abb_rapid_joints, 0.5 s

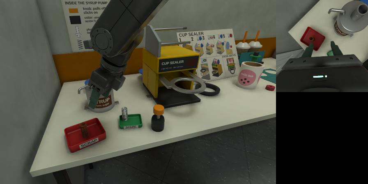R joints -17 47 88 -1 18 2, 657 117 130, 44 13 -89, 28 -96 0, 60. Torso joints 486. Camera 305 355 372, 55 -68 -48, -78 -62 -2
MoveAbsJ [-17.4,46.8,88.0,-1.4,17.5,2.2], vmax, fine, tool0;
g_MoveTo 60.2;
Set_torso [485.9];

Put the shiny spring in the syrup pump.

MoveAbsJ [-7.9,45.2,90.0,14.9,19.8,-24.0], vmax, fine, tool0;
